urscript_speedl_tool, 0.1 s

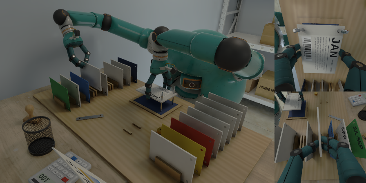R -233 358 909, 45 77 -46, -71 0 -71, 0, tips 0 -8 145, 12 7 146, -12 8 146. L 97 435 806, 0 100 -1, -72 0 -69, 99, tips 0 58 146, 12 -59 147, -12 -58 147. Base. Camera 512, 1 48 88, 100 -2 0

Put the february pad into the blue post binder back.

speedl(in_tool([0.226, 0.001, -0.062, 0.00, 0.00, 0.00]), a=5) # right
rq_move(255) # right
set_thumb([0.000, 0.000, 0.000]) # right
set_index([0.000, 0.000, 0.000]) # right
set_middle([0.000, 0.000, 0.000]) # right
speedl(in_tool([0.000, 0.002, 0.104, 0.00, 0.00, 0.00]), a=5) # left
rq_move(84) # left
set_thumb([0.000, 0.024, 0.004]) # left
set_index([0.000, -0.021, -0.001]) # left
set_middle([0.000, -0.021, 0.000]) # left
set_base([0.000, 0.000, 0.00])
